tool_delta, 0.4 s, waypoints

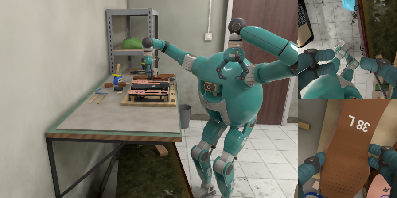R -7 383 1617, 2 100 4, 29 4 -96, 65, tips 0 -43 145, 12 39 146, -12 39 146. L 372 267 1027, 0 100 0, -98 0 21, 35, tips 0 27 130, 12 -26 131, -12 -26 131. Base. Camera 466, 0 33 95, 100 1 0

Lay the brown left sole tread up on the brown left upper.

R500499496501500500507t500496500i500504500m500504500 L500500500t500500500i500501500m500501500 B500500500
